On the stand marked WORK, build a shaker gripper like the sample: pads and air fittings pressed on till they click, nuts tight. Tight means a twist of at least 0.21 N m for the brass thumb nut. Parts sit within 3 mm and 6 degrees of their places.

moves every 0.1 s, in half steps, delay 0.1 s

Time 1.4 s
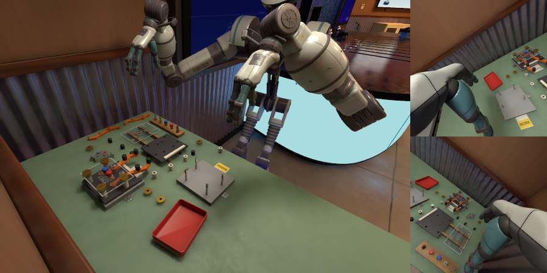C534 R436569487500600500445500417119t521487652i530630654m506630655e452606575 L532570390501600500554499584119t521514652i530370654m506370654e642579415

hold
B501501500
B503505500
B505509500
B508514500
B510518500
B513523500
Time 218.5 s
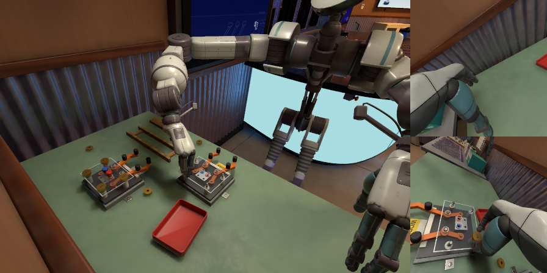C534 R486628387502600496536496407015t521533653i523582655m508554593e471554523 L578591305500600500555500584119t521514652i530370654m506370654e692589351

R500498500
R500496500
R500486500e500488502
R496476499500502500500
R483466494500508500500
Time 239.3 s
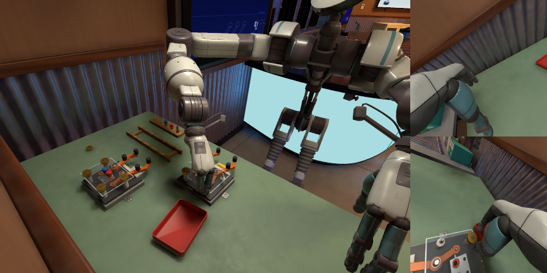C534 R505628369500600496515496401017t515530653i523581655m509554593e472545504 L578591305500600501555500584119t521514652i530370654m506370654e692589351

R503498515t507505500
Rt505505500
R500502500t501501500
Rt499500500
hold
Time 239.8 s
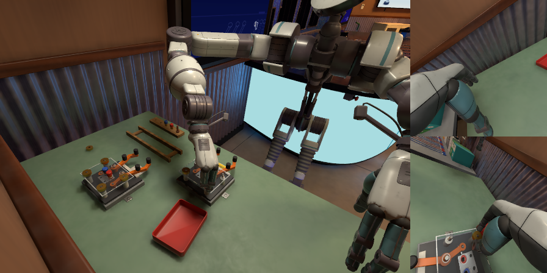C534 R506628372501600495515495401014t523534654i523582655m509554593e472545506 L578591305500600500555500584119t521514652i530370654m506370654e692589351

R498500510
R492502517
R474502516t499500500
R457502506i500496500
R469502476i500493499
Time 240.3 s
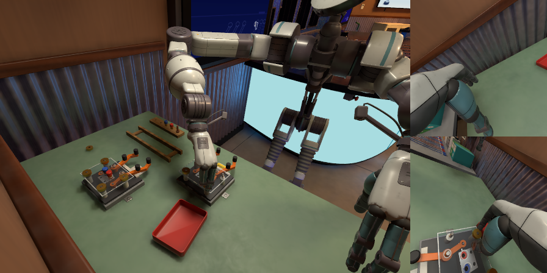C534 R502628374501600495515495401016t521534653i523587655m509554593e472546509 L578591305500600500555500584119t521514652i530370654m506370654e692589351

R497502452e507496452
R529502466i500499500
R547500495i500501500
R555502509
R555500511t509503500
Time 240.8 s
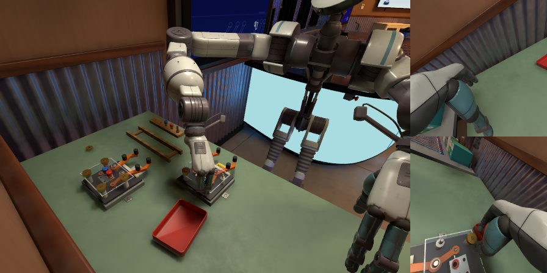C534 R505628368500600496514496401018t513529653i523582655m509554593e472545503 L578591305500600501555499584119t521514652i530370654m506370654e692588351

R536500529t512509499
R507500547t511512499e493496546
R476502531t504505499
R454500503t499500500
R444500493t497498500
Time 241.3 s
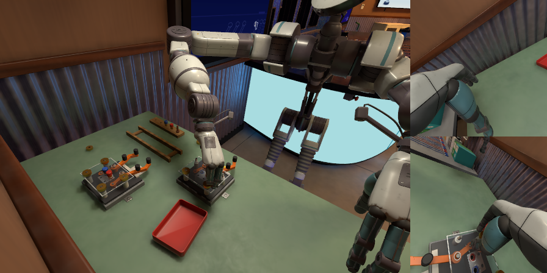C534 R509628375501600495515495401012t525536653i524584655m509554593e472545509 L578591305500600500555500584119t521514652i530370654m506370654e692589351

R440502492i499495499
R463502473i499491499
R497500452500500500500i500493499e507496452
R529500466i500499500e506492458
R547500495i500501500e503492486
